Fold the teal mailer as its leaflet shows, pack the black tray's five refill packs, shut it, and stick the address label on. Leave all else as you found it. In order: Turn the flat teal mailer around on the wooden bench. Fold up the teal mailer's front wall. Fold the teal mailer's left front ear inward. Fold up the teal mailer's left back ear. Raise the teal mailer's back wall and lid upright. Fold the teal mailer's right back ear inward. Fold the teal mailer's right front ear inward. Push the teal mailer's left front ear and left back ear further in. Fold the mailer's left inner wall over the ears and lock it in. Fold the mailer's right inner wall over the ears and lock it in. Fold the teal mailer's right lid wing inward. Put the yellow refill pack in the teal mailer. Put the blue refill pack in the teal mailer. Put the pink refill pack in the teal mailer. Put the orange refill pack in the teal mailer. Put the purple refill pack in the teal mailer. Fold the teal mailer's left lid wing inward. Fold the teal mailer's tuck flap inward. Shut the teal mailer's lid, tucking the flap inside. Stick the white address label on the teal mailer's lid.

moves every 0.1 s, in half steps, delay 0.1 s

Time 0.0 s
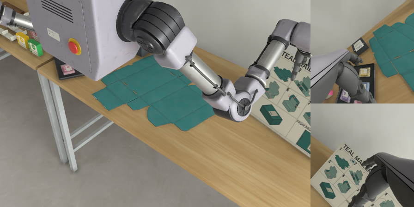C543 R627701513500600500566500575096t515488623i526605624m505606625r484606622l460602603e552683448 L419733595500600500434500425096t515512623i526395624m505394625r484394622l460398603e338648543

hold
R500494500 L500494500e500494500
R500480500e500480500 L500480500e500480500
R500464500e500464500 L500464500e501460504
R500454500e501458502 L500454500e499436523
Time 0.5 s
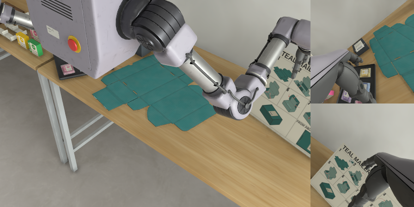C543 R627696513500600500566500575096t515488623i526605624m505606625r484606622l460602603e552679448 L419729595500600500434500425096t515512623i526395624m505394625r484394622l460398603e338643544

R500450500e503456500 L500448500e503406552
R500456500e501458502 L498454501e504422539
R500462500e500460500 L498462501e498474484
R502478499e494468499 L499480498e496524441
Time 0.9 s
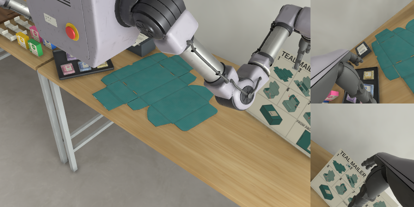C543 R627686513500600500566500575096t515488623i526605624m505606625r484606622l460602603e553670448 L419719595500600500434500425096t515512623i526395624m505394625r484394622l460398603e338630548

hold
hold
hold
hold
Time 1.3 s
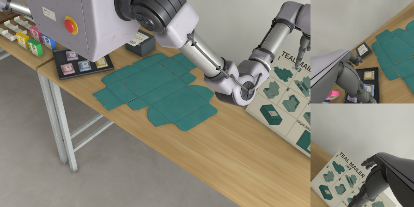C543 R627686513500600500566500575096t515488623i526605624m505606625r484606622l460602603e552668448 L419718595500600500434500425096t515512623i526395624m505394625r484394622l460398603e338633543

hold
hold
R503502498500502497500
R510506490500504493500
R517510483499508488500
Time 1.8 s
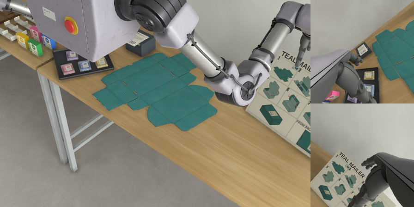C543 R628686512502600500567498574096t515488623i526605624m505606625r484606622l460602603e552668447 L419718595500600500434500425096t515512623i526395624m505394625r484394622l460398603e338633543

R523512478500510483500
R529512472501510477500
R533512464500512470500
R533508461500510466500
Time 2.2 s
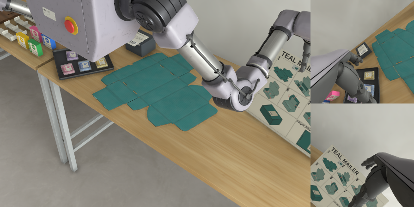C543 R634688507516599500571489569096t515488623i526605624m505606625r484606622l460602603e549671441 L419718595500600500434500425096t515512623i526395624m505394625r484394622l460398603e338633543

R530506460498508460500
R526500458497504455500
R518494460496498451500
R507488465495490449500
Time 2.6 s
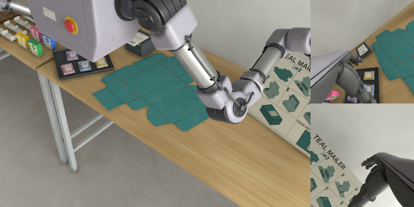C543 R641688498545589497567468567096t515488623i526605624m505606625r484606622l460602603e542674431 L419718595500600500434500425096t515512623i526395624m505394625r484394622l460398603e338633543

R491486477492480449500
R471488491491472450500
R449494505487462452500
R423504517485452456500
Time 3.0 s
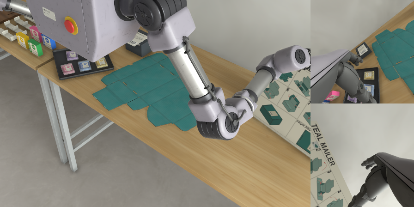C543 R637684495578562506534451580096t515488623i526605624m505606625r484606622l460602603e534675417 L419718595500600500434500425096t515512623i526395624m505394625r484394622l460398603e338633543

R399520524483442463500
R373540526478434469500
R351560523475428479500
R334580510470424490500
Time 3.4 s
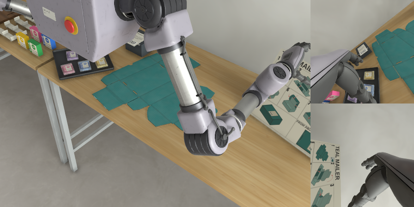C543 R610692501581546536481463591096t515488623i526605624m505606625r484606622l460602603e525672401 L419718595500600500434500425096t515512623i526395624m505394625r484394622l460398603e338633543

R317596490466422498500
R308606467462422506500
R297612440456422515500
R305608413455426520500
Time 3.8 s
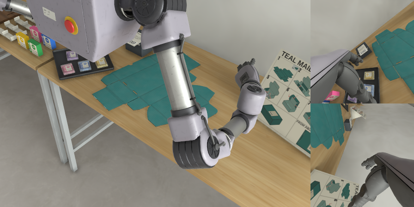C543 R567714495552561560433486573096t515488623i526605624m505606625r484606622l460602603e517665387 L419718595500600500434500425096t515512623i526395624m505394625r484394622l460398603e338633543

R313600387451430524500
R324586368450436527500
R344566359450442527500
R360550352450446527500
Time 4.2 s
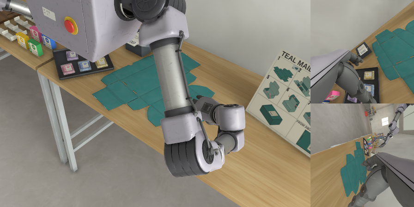C543 R532732471517584551410493542096t515488623i526605624m505606625r484606622l460602603e512656377 L419718595500600500434500425096t515512623i526395624m505394625r484394622l460398603e338633543

R382532356453454524500
R406518368458462524500
R423508378461466521500
R441500399467472516500
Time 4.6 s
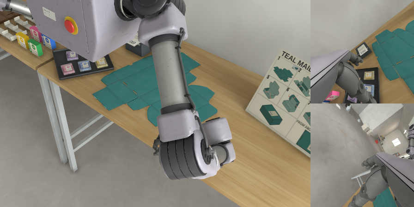C543 R506739439490597521402486514096t515488623i526605624m505606625r484606622l460602603e510649371 L419718595500600500434500425096t515512623i526395624m505394625r484394622l460398603e338633543

R456496420474478512500
R470496442480486510500
R484496465488492507500
R494498485495496504500
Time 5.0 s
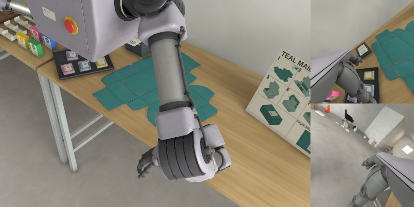C543 R497738422480598501402480502096t515488623i526605624m505606625r484606622l460602603e509646369 L419718595500600500434500425096t515512623i526395624m505394625r484394622l460398603e338633543

hold
hold
hold
hold
Lt501500500i500499500
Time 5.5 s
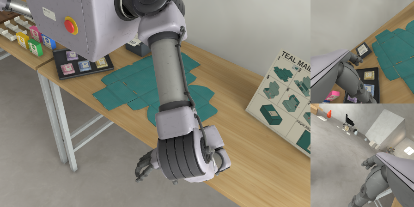C543 R497738421479598501402479502096t515488623i526605624m505606625r484606622l460602603e509646369 L419718595500600500434500425096t515512623i526395624m505394625r484394622l460398603e338633543

Lt524485503i501491496m500495499r500499500
Lt552455494i502480490m500483497r499490497l499497498
Lt557427475i504465476m500470490r498479491l499494496
Lt527413457i504469475m500464481r497475486l497486489
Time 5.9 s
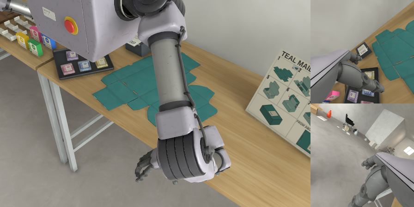C543 R497738422479598501402479502096t515488623i526605624m505606625r484606622l460602603e509646369 L419718595500600500434500425072t577455609i529367608m505369619r482377616l460395601e338633543

Lt492429459i502484484m500473482r497475482l496481482
Lt479459476l497486487
Li500499498m500494494r499491491
Lt490493497l499497496
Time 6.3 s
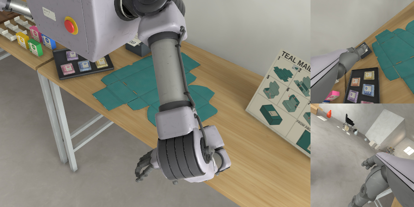C543 R497738422479598501402479502096t515488623i526605624m505606625r484606622l460602603e509646369 L419718595500600500434500425032t562400576i530358598m505348603r480357600l456379587e338633543

Lr500498497
L503498500502502499500
L508496501505504496500
L516492501508506491500
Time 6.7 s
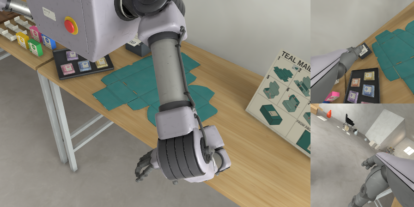C543 R497738422479598501402479502096t515488623i526605624m505606625r484606622l460602603e509646369 L420718595501600502433502426029t556396575i530357597m505347602r480356597l456380588e338633542

L523488501513508488500t501500500
L529484499517510485500
L538480494519514481500t499500500
L543478488520520480500t497499500
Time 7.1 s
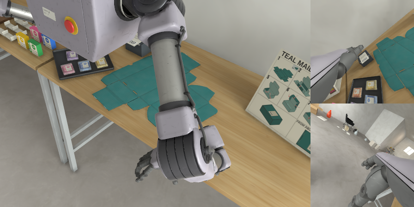C543 R497738422479598501402479502096t515488623i526605624m505606625r484606622l460602603e509646369 L427714595513598513428518433030t557397574i530357597m505347602r480355597l456380588e339638536

L545476480523524481500
L549478469526528481500t499499500
L551482455527532483500t501500500
L556488441525534484500
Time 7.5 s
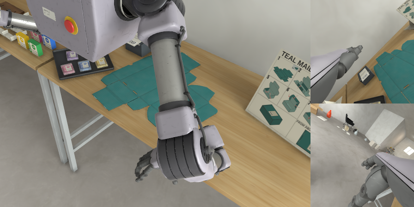C543 R497738422479598501402479502096t515488623i526605624m505606625r484606622l460602603e509646369 L438709589530592527420539454029t555396574i530357597m505347602r480355597l456380588e341647525

L557496429523538488500t499500500
L556508417522542493500t499500500
L556520404519546499500t501500500
L555532395515548504500t501500500
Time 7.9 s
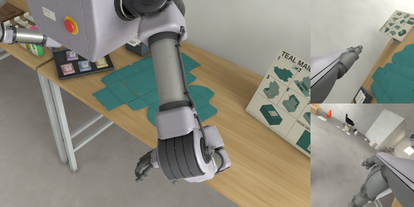C543 R497738422479598501402479502096t515488623i526605624m505606625r484606622l460602603e509646369 L453711569544584531413548493029t555396574i530357597m505347602r480355597l456380588e348657512

L548544390513548508500
L543554389508546511500
L536564387503546518500t501501500
L530566389500544520500
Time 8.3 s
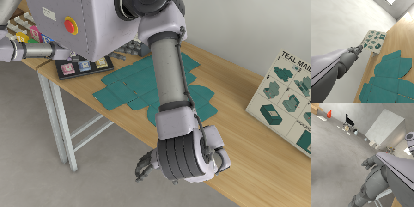C543 R497738421479598501402479502096t515488623i526605624m505606625r484606622l460602603e509646369 L461722547544587523411539523029t556396574i530357597m505347602r480355597l456380588e360666498

L522568395498542524500t499500500
L517566401495540526500t499500500
L511562407493536528500
L506556414490534527500
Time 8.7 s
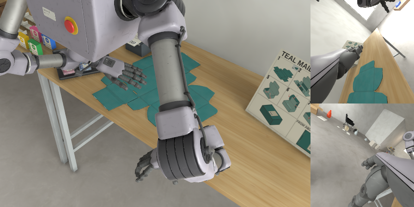C543 R497738422479598501402479502096t515488623i526605624m505606625r484606622l460602603e509646369 L465736525532594511415523548030t555396574i530357597m505347602r480355597l456380588e372672487

L502548424490530527500
L498538437491524524500
L497530445491520521500
L496524454491518519500
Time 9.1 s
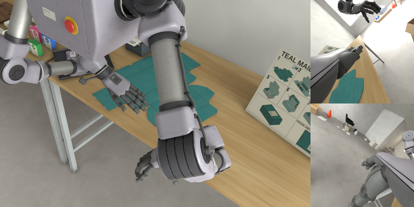C543 R497738422479598501402479502096t515488623i526605624m505606625r484606622l460602603e509646369 L464746509514599500423511563030t555396574i530357597m505347602r480355597l456380588e383674481

L496516468493512515500
L496512478494508512500
L499506486496506508500
L501502494
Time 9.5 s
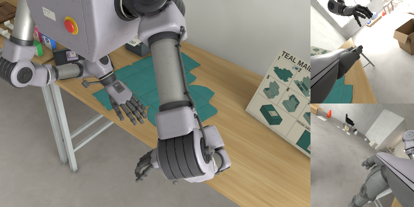C543 R497738422479598501402479502096t515488623i526605624m505606625r484606622l460602603e509646369 L463749504505600495427507568030t555396574i530357597m505347602r480355597l456380588e388675479

hold
hold
hold
L500500500 B501500497
B503501490
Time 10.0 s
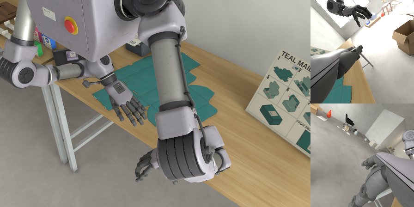C543 R497738421479598501402479502096t515488623i526605624m505606625r484606622l460602603e509646369 L463749503505600495428507569030t555396574i530357597m505347602r480355597l456379588e388675479

B505502481
Ll500498497 B508503471
B511504463
B514505454
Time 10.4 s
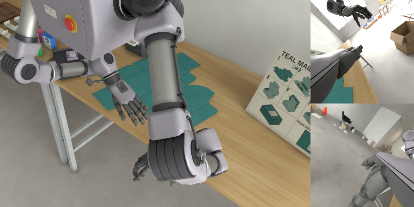C543 R494738421479598502403479510096t515488623i526605624m505606625r484606622l460602603e502646368 L467749505505600495433507574030t555396574i530357597m505347602r480355597l456380588e390675487

B516506447
B517507440
B519507435
B521507429
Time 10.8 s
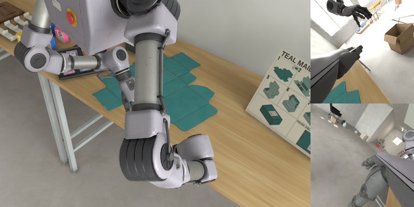C543 R487738421480598506406479527096t515488623i526605624m505606625r484606622l460602603e486646368 L476749509504600494448507585030t555396574i530357597m505347602r480355597l456380588e397675505

B521507426
B523507421
B524508420
B524508419
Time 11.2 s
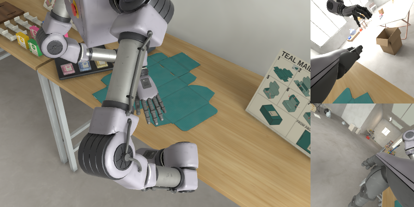C543 R479738423482598511415479548096t515488623i526605624m505606625r484606622l460602603e465646371 L489749511502600494469507595030t555396574i530357597m505347602r480355597l456380588e411675525

B523508419
B523507421
B523507422
B522507425
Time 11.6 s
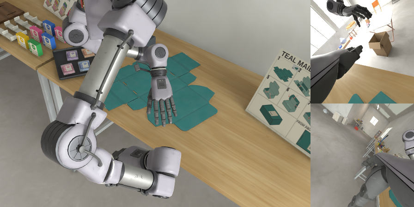C543 R472738427485598515429479567096t515488623i526605624m505606625r484606622l460602603e445646380 L502749510501600493492507599030t555396574i530357597m505347602r480355597l456380588e430675542

B520507430
B519507436
B518507440
B515506448
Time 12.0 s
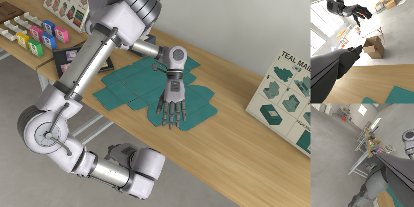C543 R466738432489598518446479581096t515488623i526605624m505606625r484606622l460602603e431646391 L513749507499600493515507599030t555396574i530357597m505347602r480355597l456379588e448675553

B512504456
B510503463
B508503472
B506503481
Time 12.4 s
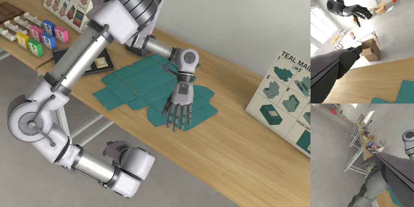C543 R463738434491598519454479586096t515488623i526605624m505606625r484606622l460602603e423646398 L518749504498600493524507597030t555396574i530357597m505347602r480355597l456379587e460675557

B503501490
B501501495
B500503492
B500506483
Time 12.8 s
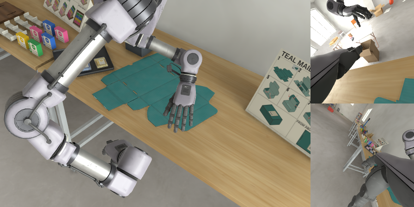C543 R462738436491598519457479588096t515488623i526605624m505606625r484606622l460602603e422646401 L519749504498600493527507596030t555396574i530357597m505347602r480355597l456379587e462675559

B501508473
B502511463
B503514455
B503516448
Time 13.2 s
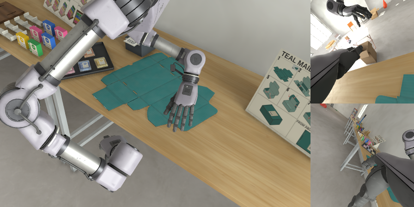C543 R456738444493598520467479592096t515488623i526605624m505606625r484606622l460602603e413646412 L521749504497600494538507592030t555396574i530357597m505347602r480355597l456379587e470675565

B503518440
B504520435
B504522431
B505523425
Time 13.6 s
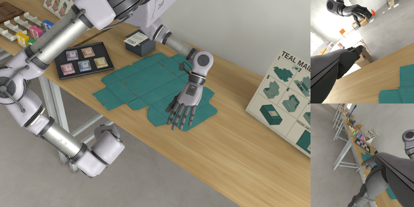C543 R450738459498598521487479597096t515488623i526605624m505606625r484606622l460602603e401646435 L525749505496600494556507582030t555396574i530357597m505347602r480355597l456379587e487675574

B505524421
B505525419
B505525419
B505524420
